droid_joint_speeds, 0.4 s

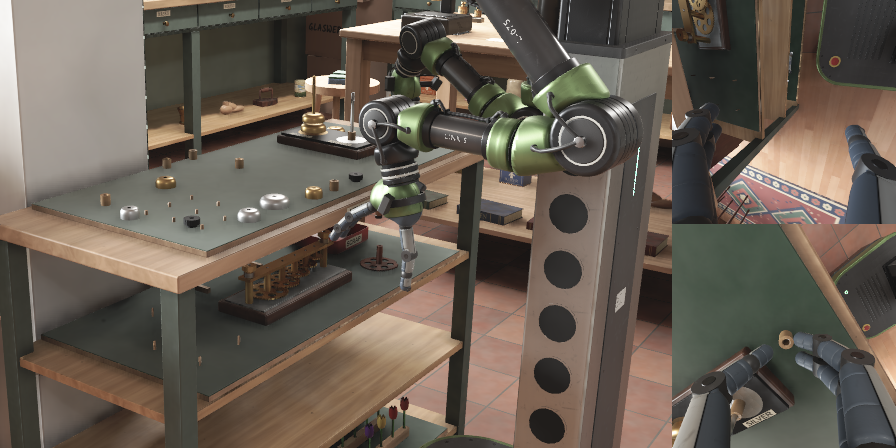R joints 14 -7 127 -13 -82 -162, 438 -331 58, 0 0 -100, -83 55 0, 22, tips 0 -20 145, 12 18 146, -12 19 147. L joints -3 -51 143 0 -108 0, 175 216 -8, 39 -2 -92, -92 5 -39, 126, tips 0 75 145, 12 -74 147, -12 -74 147. Torso joints 577. Base. Camera -638 1573 565, 52 -80 -31, -83 -55 3

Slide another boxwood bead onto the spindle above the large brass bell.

[-0.01, -0.05, -0.12, -0.03, 0.16, 0.04, 0.82, 0.000, 0.000, 0.000, 0.000, 0.000, 0.000, 0.000, 0.000, 0.000, 0.00, 0.00, 0.00, 0.00, 0.00, 0.00, 0.00, 0.000, 0.000, 0.000, 0.000, 0.000, 0.000, 0.000, 0.000, 0.000, 0.000, 0.000, 0.000, 0.000]
